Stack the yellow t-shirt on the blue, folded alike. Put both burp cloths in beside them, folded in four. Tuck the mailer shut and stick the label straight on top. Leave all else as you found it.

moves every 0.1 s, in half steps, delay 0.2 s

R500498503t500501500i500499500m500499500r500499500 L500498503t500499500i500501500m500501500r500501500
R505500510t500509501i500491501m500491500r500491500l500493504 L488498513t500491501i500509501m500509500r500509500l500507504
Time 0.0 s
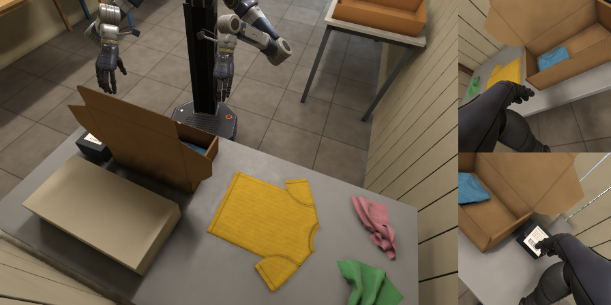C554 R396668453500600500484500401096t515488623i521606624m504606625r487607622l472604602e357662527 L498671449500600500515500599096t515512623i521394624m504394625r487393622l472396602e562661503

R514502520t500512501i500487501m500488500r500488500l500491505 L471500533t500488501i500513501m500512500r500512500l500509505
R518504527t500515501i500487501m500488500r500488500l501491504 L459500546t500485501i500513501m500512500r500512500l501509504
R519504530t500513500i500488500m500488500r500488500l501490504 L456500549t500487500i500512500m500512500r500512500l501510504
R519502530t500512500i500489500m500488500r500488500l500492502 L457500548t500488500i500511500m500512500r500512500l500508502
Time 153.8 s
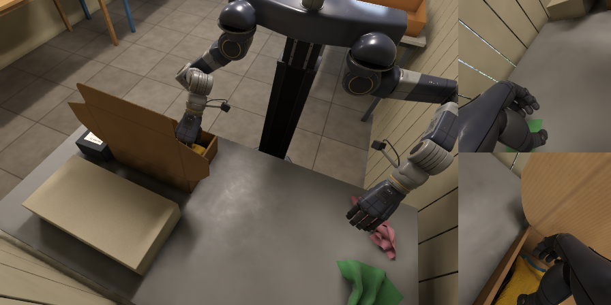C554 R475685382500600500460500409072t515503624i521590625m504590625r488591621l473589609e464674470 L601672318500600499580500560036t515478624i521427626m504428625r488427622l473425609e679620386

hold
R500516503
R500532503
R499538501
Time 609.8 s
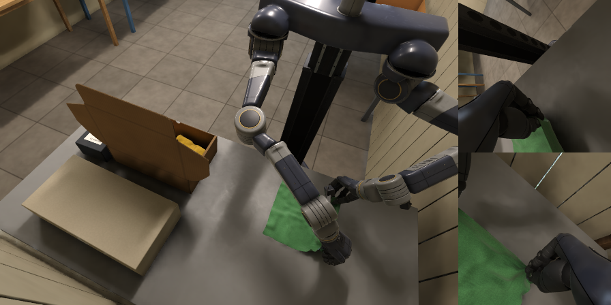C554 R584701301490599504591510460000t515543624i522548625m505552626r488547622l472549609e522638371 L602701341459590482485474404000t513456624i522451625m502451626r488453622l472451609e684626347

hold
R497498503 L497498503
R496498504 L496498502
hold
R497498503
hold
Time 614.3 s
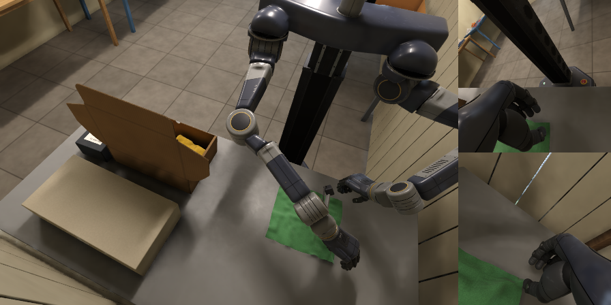C554 R592697298513599493587485453024t515527624i521567625m504567625r487566622l472569609e516643374 L617697345500600500528500404024t515473624i521434625m504433625r487433621l472431609e685619347

hold
hold
Le503532505
Le511556515
Le508566518
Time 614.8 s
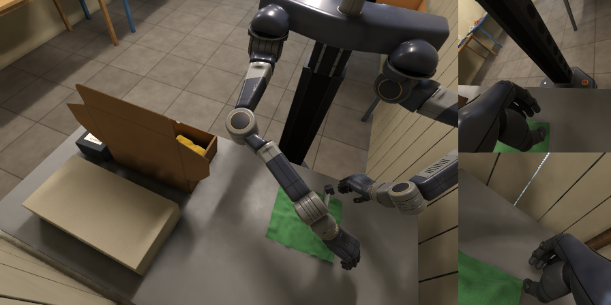C554 R592697298513599493587485453024t515527624i521567625m504567625r487566622l472569609e516643374 L617697346501600500528500404024t515473624i521434625m504433625r487433621l472431609e686621348

R500498503 Le502568518
Le500566518
R499498504t500496500i500503500m500503500r500504500l500503500 L499498501500498500500t500504500i500495500m500496500r500495500l500495500e497560519
R489494512501506501500t500491500i500509500m500509500r500510500l500509500 L497496497500488500500t500509500i500491500m500491500r500491500l500491500e498542517
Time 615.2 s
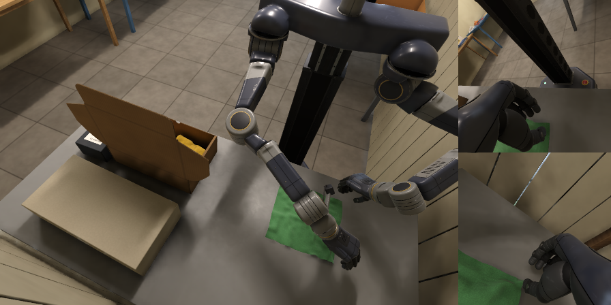C554 R592697298513599493587485453024t515527624i521567625m504567625r487566622l472569609e517643374 L617697346500600500528500404024t515473624i521434625m504433625r487433621l472431609e687636352

R478490518502512504500 L494492492500476500500
R474488523503516505500 L492490491500468500500
R474488525504516504500 L492490491500468500500m500499500
R474488525503516503500 L492490491500468500500
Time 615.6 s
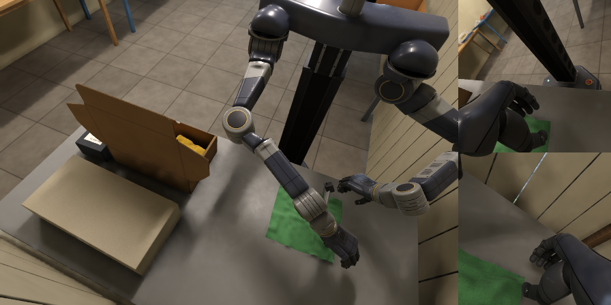C554 R589696300510599493584488447041t515519624i521575625m504575626r487576622l472577609e511641375 L616696344500600500540500408041t515481624i521426625m504425625r487425621l472423609e689642357

R476490524503516503500 L494488489500468500500
R476490524504516504500 L492490488500468500500
R474488523504516504500e473474506 L494490489500468500500e509498514
R473488524504516504500 L494490489499468499500e512496514
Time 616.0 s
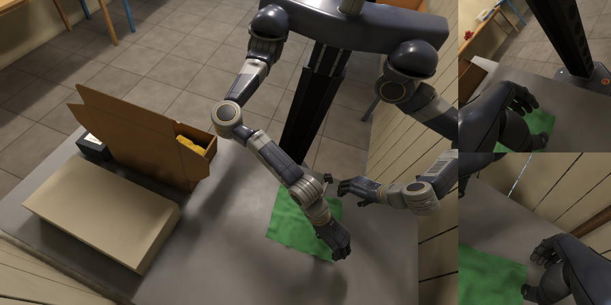C554 R583694306506600495576492435042t515518624i521576625m504576626r487576622l472578609e503638378 L615694341500600501564501423042t515482624i521425625m504425625r487424621l472423609e691643361

R474490525504516504500 L494490489499468499500e511500515
R476490524503516505500 L494490489499468501500e508504518
R474488523503516505500 L492488491499470501500e509500516
R476488524504516504500 L492490491500468500500
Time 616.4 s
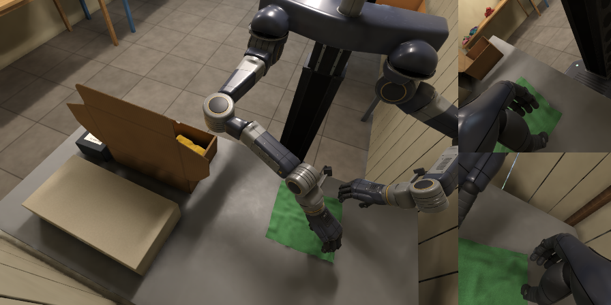C554 R578692310503600497569496427042t515518624i521576625m504576626r487576622l472578609e497632380 L614692338500600501579500439042t515482624i521425625m504425625r487424621l472423609e694643364

R476488524504516504500 L494490489500468500500
R476494524503518503500 L491494489500468500500
R480500525500520500500 L485498489500468500500
R483500525500522500500 L484500491500468500500
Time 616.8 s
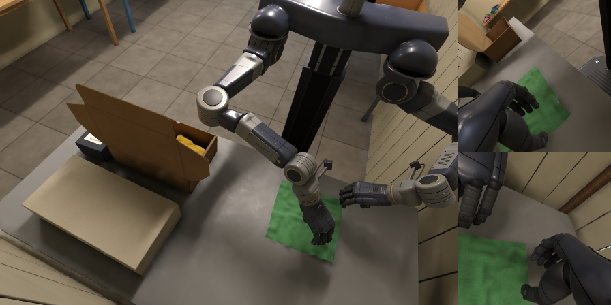C554 R571690315500600500557500418042t515518624i521576625m504576626r487576622l472578609e493629382 L612690335500600501593500463042t515482624i521425625m504425625r487424621l472423609e695643368

R482500527500522500500 L485500489499468499500e505498507
R480500525500522500500 L485500489497470500500e503496505
R482500527500522500500 L484500491499470501500e502500504
R482500527500522500500 L485500489500468500500
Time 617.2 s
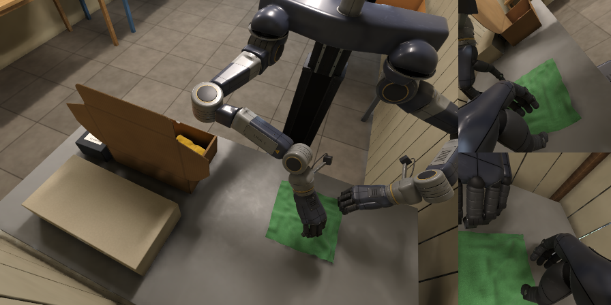C554 R567690320500600500542500409042t515518624i521576625m504576626r487576622l472578609e489628385 L609690332500600500599500487042t515482624i521425625m504425625r487424621l472423609e696644370

R483502525500522500500e491498508 L485500489500468500500
R483502525500524500500 L485500489500468500500
R482500527501524501500 L485500489500468500500
R482500527501522501500 L485500489499468499500
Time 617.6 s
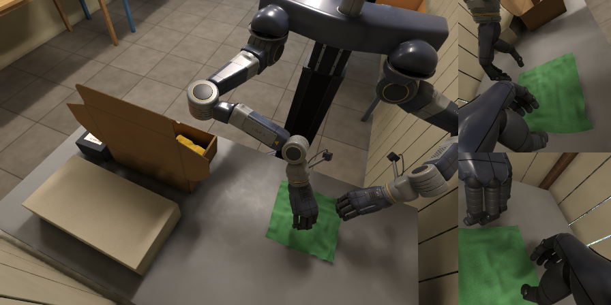C554 R564690326500600499526499403042t515518624i521576625m504576626r487576622l472578609e486629387 L605691329500600501599500512042t515482624i521425625m504425625r487424621l472423609e696644371

R482500527500522500500 L484500491499468499500
R482502527500522500500 L484500491499468501500
R483502525500522500500 L484502491499468501500
R487506523500520500500 L488506492500466500500
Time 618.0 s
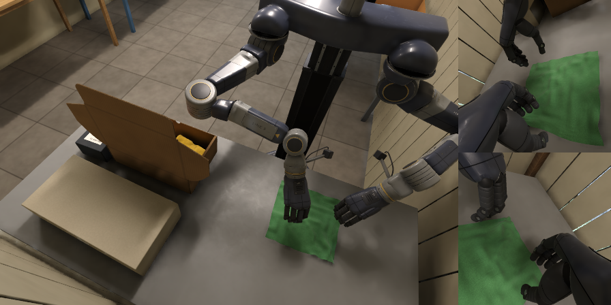C554 R560691330500600500510500401042t515518624i521576625m504576626r487576622l472578609e485631389 L603691327500600500594500533042t515482624i521425625m504425625r487424621l472423609e696645370

R493510520500518500500e504506498 L490510496501466499500e490514493
R494512519500520500500 L491512498500466500500e487520496
R494512519500520500500 L493514499499464499500e484530499
R494514519501518501500 L494512497499464499500
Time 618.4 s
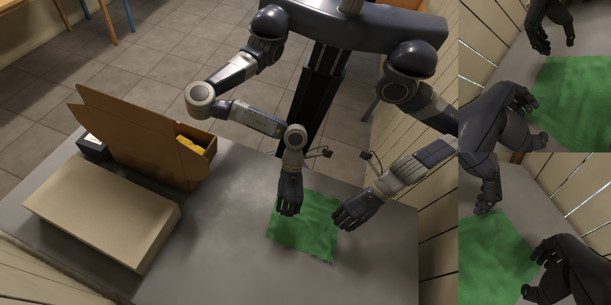C554 R557693335500600500493500400042t515518624i521576625m504576626r487576622l472578609e485633389 L600693324500600501581500559042t515482624i521425625m504425625r487424621l472423609e693649369

R494514519501518501500 L493512496500466500500
R494514519500518500500 L491512498500466500500
R495512517500518500500 L491512498500466500500
R498506511500512500500 L496506499500478500500
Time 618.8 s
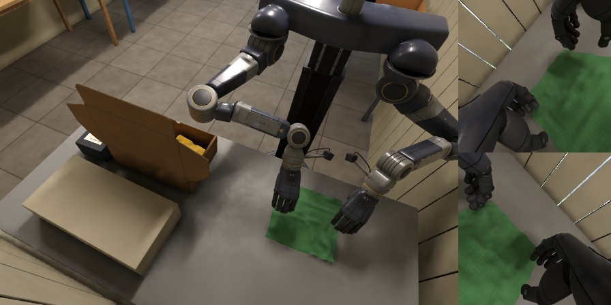C554 R556696339500600500478500402042t515518624i521576625m504576626r487576622l472578609e487636389 L598696323500600501562500578042t515482624i521425625m504425625r487424621l472423609e689657369

hold
R500500503
hold
hold
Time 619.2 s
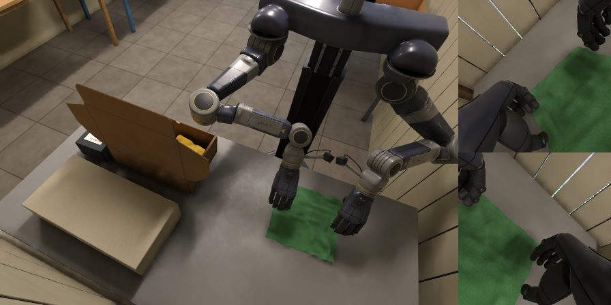C554 R556697340500600500473500404042t515518624i521576625m504576626r487576622l472578609e488638388 L598697323500600501555500584042t515482624i521425625m504425625r487424621l472423609e686660369

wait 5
R501516501499500499500 L500518500500498500500
R503534500497500497500e502516504 L503534497500496503500
R503540500e504520504 L505538497
R504538501498500496500e504518504 L504536498500498503500
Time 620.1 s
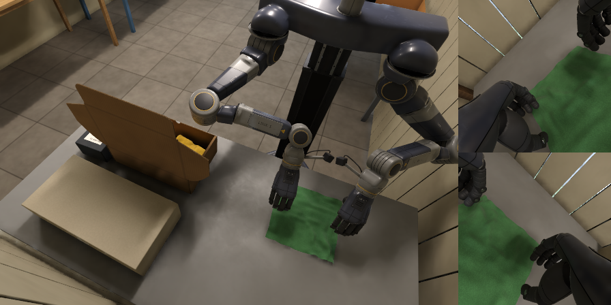C554 R556700340501600500473500404042t515518624i521576625m504576626r487576622l472578609e488640389 L598700323499600501554500584042t515482624i521425625m504425625r487424621l472423609e686662371

R504528501e502514504 L501528499
R499518501 L500518500
R499512501 L500512503
R499512501 L500512503
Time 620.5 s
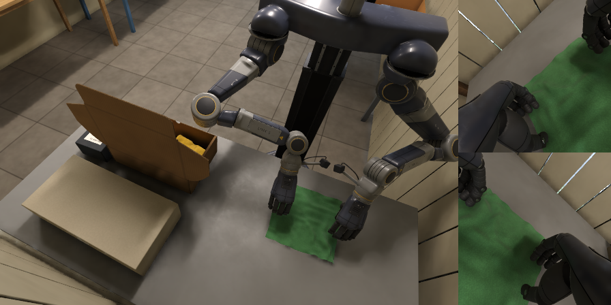C554 R557708340503600499473500404042t515518624i521576625m504576626r487576622l472578609e488643390 L599708322498600501552500585042t515482624i521425625m504425625r487424621l472423609e686664374

R500512503 L500512503
R500512503 L500512503
R499508501
hold
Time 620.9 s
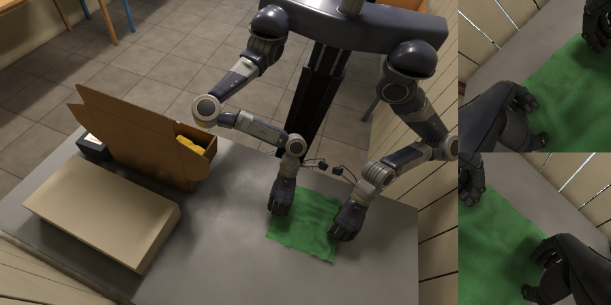C554 R557710340503600499473500404042t515518624i521576625m504576626r487576622l472578609e489645390 L599710322498600501553500585042t515482624i521425625m504425625r487424621l472423609e686665376

L499498501
R500498503
L499500501
R500504503 L500504503
R500506503 L500504503
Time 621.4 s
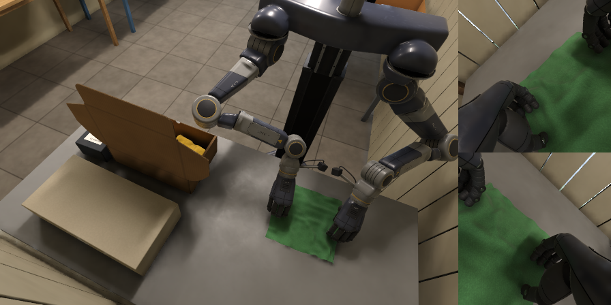C554 R557711340503600499473500404042t515518624i521576625m504576626r487576622l472578609e489645390 L599711322498600501552500585042t515482624i521425625m504425625r487424621l472423609e686665376

hold
R499502501 L499502501
hold
R500502503
R500504503 L500502503
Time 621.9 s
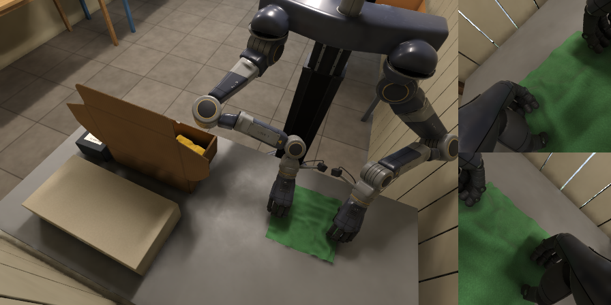C554 R557712340502600499473499404042t515518624i521576625m504575625r487576622l472578609e489646390 L599712322498600501552501585042t515482624i521425625m504425625r487424621l472423609e686665376

L500504503t500500501
Lm500499501
hold
Lt501500500
hold
Rt500504500i500497500m500496500r500495500l500495500 Lt501495500i500503500m500504500r500504500l500504500
Rt500505500i500496500m500495500 Li500504500m500505500r500505500l500505500
Rt500505500i500496500m500495500r500495500l500495500 Lt500495500i500504500m500505500r500505500
Rt500505500i500496500m500495500r500495500l500495500 L500504500t500495500i500504500m500505500r500505500l500505500
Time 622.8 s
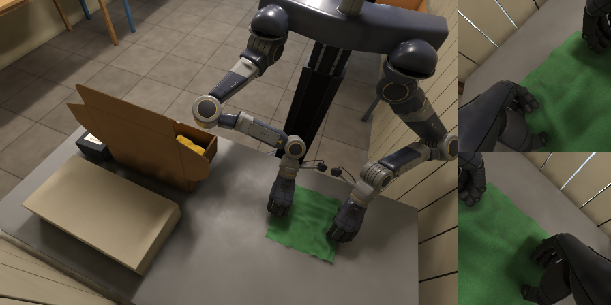C554 R557712340503600499473499404039t515519624i521574625m504573625r487574622l472575609e489646390 L599712322498600501552501585038t515480625i521427625m504427625r487427621l472425609e686665376

Rt500504500i500496500m500496500r500495500l500495500 Lt500495500i500504500m500505500r500505500l500505500
Rt500504500i500496500m500496500r500495500l500495500 Lt500495500i500504500m500505500r500505500l500505500
Rt500505500i500496500m500496500r500495500l500495500 L501502501t501494500i500504500m500505500r500505500l500505500
Rt500505500i500496500m500496500r500495500l500495500 Lt501494499i500504500m500505500r500505500l500505500
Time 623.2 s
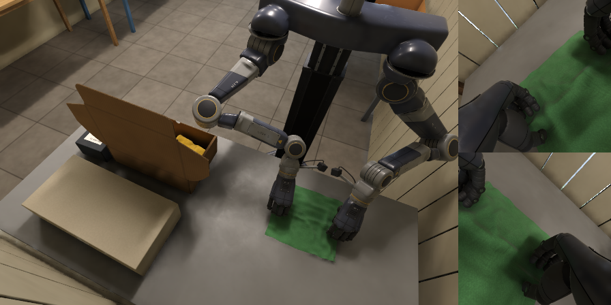C554 R557712340503600499473500404029t515524624i521568625m504567625r487566622l472568609e489646390 L599712322498600501552500585027t514476625i521432625m504434625r487434621l472432609e686665376

Rt500505500i500496500m500496500r500494500l500495500 Lt500494499i500504500m500505500r500505500l500505500
R497502500t500505500i500496500m500496500r500494500l500495500 Lt500495500i500504500m500505500r500505500l500505500
Rt500506500i500496500m500496500r500494500l500495500 Li500504500m500504500r500505500l500505500
R499504501t500505500i500496500m500496500r500494500l500495500 L500504503t500497500i500504500m500504500r500505500l500506500
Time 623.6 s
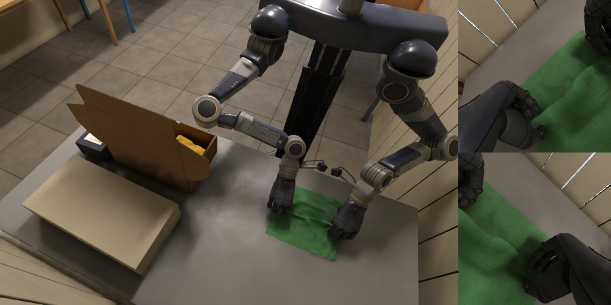C554 R557712340503600499473500404019t515529625i521563625m504562625r487559622l472562609e489646390 L599712322498600501553500585015t515469624i521438625m504441625r487440621l472438609e686665376

Rt500506500i500496500m500495500r500494500l500495500 Lt500495500i500504500m500505500r500505500l500506500
Rt500506500i500496500m500495500r500494500l501495500 L500504500t500495500i500504500r500505500l500506500
Rt500506500i500496500m500495500r500494500l501495500 Lt500495500i500504500m500505500r500505500l500506500
Rt500506500i500496500m500495500r501495500l500495500 Lt500494500i500505500m500505500r500505500l500505500
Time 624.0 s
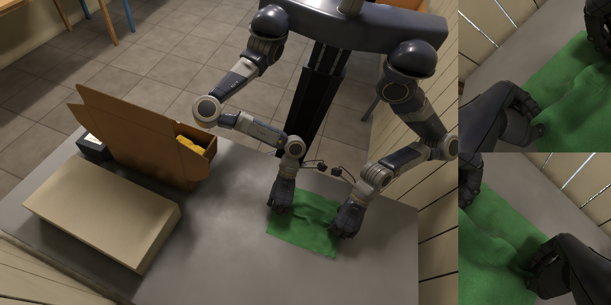C554 R557712340503600499473500404007t515535625i521558625m504556625r487552622l472555609e489646390 L599712322498600501552500585006t515465625i521443625m504446625r487447622l472446609e686665376

Rt500506500i500495500m500495500l500495500 Lt500494500i500505500m500505500r500505500
Rt500507500i500495500m500495500 L500506500t501493500i500505500m500504500
Ri500495500m500494500 Lt501492499i500506499
Rt500503499i500494499 L501506501t501496498i500506498
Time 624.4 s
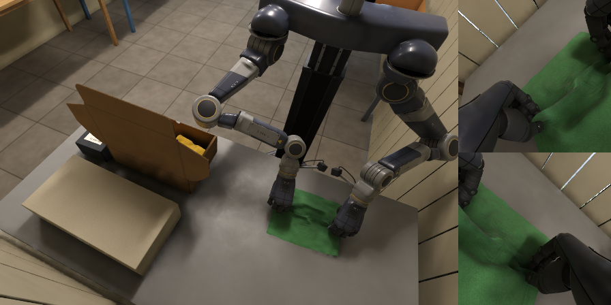C554 R557712340503600499473500404000t515539626i522554626m504551626r488547622l472549609e489646390 L599712322498600501553501585000t514463626i521447626m504450626r487453622l472451609e686665376

Rt500511496i499495498m501497498 Lt502481493i499508496m501506497
Rt502526490i498488495m501494496 Lt504468486i498515493m501509495
R500504503t504539482i498482491m501490494 L501504501t506459479i498520491m501512494
Rt505543479i498480490m501489494 Li499521490
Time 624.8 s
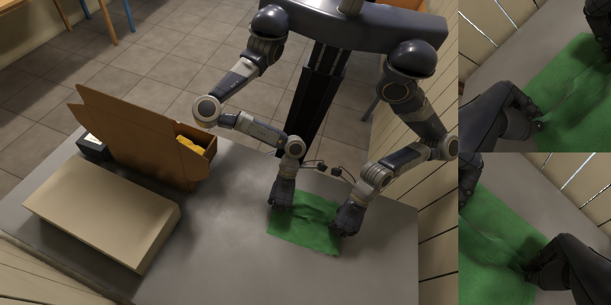C554 R557712340503600499473499404000t516538626i521551626m504549626r488547622l472549609e489646390 L599712322498600501553501585000t514462625i521449625m504451626r487453622l472451609e686665376

hold
R499504501
R500506503 Lt505460479
hold
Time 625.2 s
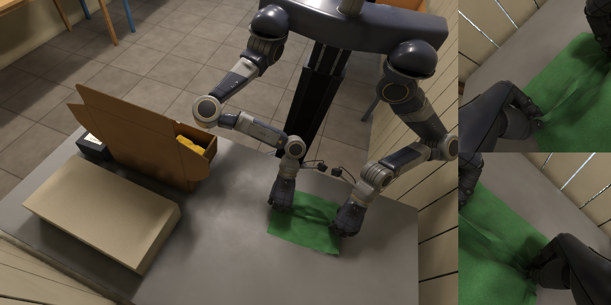C554 R557712340503600499473499404000t516544625i521553626m503549626r488547622l472549609e489646390 L599712322498600501552501585000t515461625i522449626m506451626r487453622l472451609e686665376

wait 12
R499496504 L499496501
R499484504 L499486501
R499478501 L499478501
R499476501500502500500 L499474501500500500500
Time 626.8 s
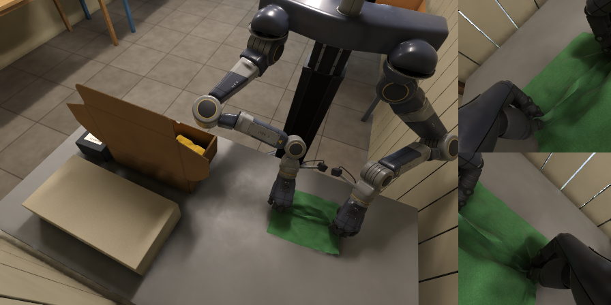C554 R557710340503600499473500404000t515545625i521553626m503549626r488547622l472549609e489645390 L599711322498600501552500585000t515460625i522449626m506450627r487453622l472451609e686665375

R499474501 L500474503
R500476503 L499476501501500499500
R497486503 L499486501
L499496501500500500500
